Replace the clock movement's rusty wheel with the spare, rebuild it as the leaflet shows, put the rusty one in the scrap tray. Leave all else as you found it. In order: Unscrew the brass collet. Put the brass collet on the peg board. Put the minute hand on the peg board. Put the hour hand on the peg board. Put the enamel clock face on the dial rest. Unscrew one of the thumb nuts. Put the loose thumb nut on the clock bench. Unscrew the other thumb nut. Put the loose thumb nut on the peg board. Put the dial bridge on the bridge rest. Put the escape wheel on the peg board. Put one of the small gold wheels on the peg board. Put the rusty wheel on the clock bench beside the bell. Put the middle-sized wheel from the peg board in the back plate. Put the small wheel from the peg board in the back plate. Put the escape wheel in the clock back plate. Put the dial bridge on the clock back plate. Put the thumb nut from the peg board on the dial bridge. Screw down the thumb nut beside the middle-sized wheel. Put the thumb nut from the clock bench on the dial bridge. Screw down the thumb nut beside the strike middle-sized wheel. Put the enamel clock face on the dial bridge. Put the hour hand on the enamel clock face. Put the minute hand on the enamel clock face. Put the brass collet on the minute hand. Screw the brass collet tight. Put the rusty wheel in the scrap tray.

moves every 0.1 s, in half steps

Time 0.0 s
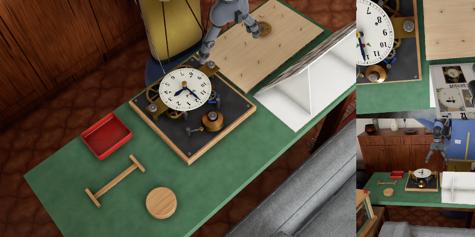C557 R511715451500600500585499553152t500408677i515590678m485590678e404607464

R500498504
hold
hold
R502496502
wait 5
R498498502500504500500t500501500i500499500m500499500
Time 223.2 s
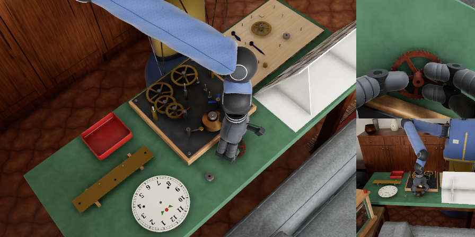C557 R512772395500600501450501414018t500479658i515519660m485520660e425643448

hold
R502480504
R502464504
R502456506
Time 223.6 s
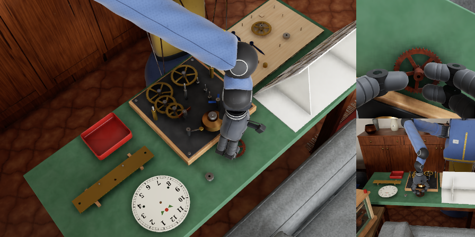C557 R512767396500600501450501414018t500479658i515520660m485520660e425641449

R503460512
R510466534
R515476559
R522484581
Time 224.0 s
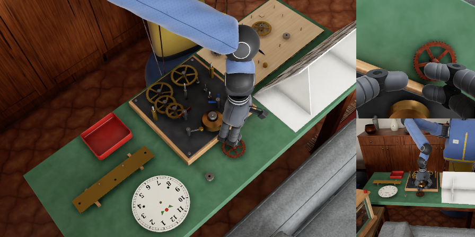C557 R514762403500600500450500414018t500479658i515520660m485520660e423636451

R528486595
R529488603
R529492603e508488504
R531496603
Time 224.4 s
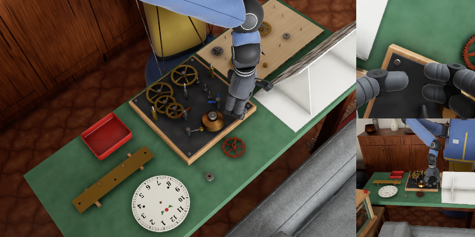C557 R520760424500600500450500414018t500479658i515520660m485520660e423633453

R531498603
R529500603
R530498601
R530498601
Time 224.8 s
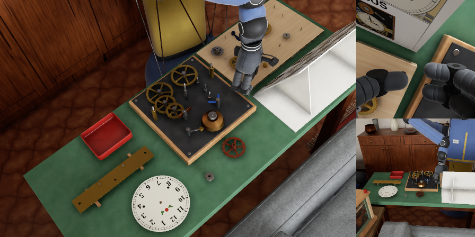C557 R527760449500600500450500414018t500479658i515520660m485520660e427631453

R529498603e532496503
R529498603e536494506
R529498603
R530498601
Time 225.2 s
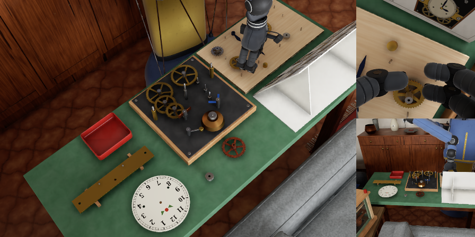C557 R534760472500600500450500414018t500479658i515520660m485520660e435629455

R530500601
R530500601
R529498603e556496512
R527498603
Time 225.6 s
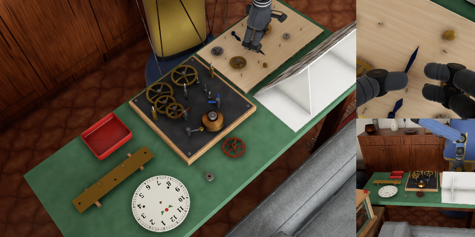C557 R540760491500600500450500414018t500479658i515520660m485520660e448628457

R530498601
R530498599
R526498593
R521498575e549498516
